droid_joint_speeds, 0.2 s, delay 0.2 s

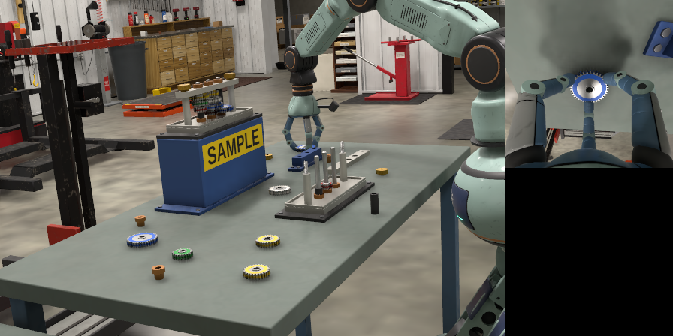R joints 48 53 68 8 54 -95, 407 -472 14, 1 0 -100, 74 67 1, 48, tips 0 -31 146, 28 16 146, -28 16 146. Torso joints 272. Base. Camera 314 1521 438, 12 -96 -23, -99 -11 -8

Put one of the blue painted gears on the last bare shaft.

[-0.04, -0.24, 0.29, 0.00, -0.05, 0.03, 0.76, 0.000, 0.000, 0.000, 0.000, 0.000, 0.000, 0.000, 0.000, 0.000, 0.000, 0.000, 0.000, 0.00]
